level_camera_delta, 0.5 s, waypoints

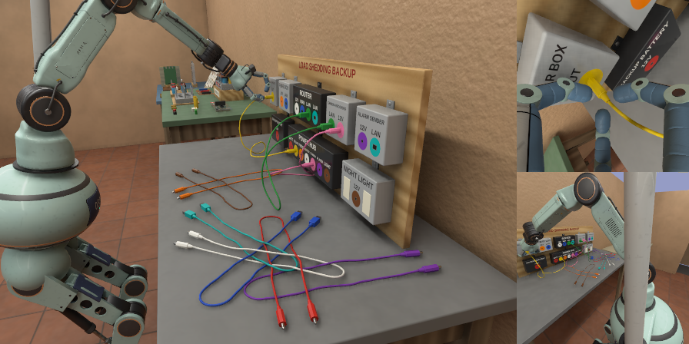R 15 208 1355, 74 65 17, -63 76 -15, 26, tips 0 -21 133, 18 11 132, -18 10 132. Base. Camera 424, -1 35 93, 100 4 0

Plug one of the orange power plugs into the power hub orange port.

R455456489502500498501t500500500i500500500m500500500 B500500500
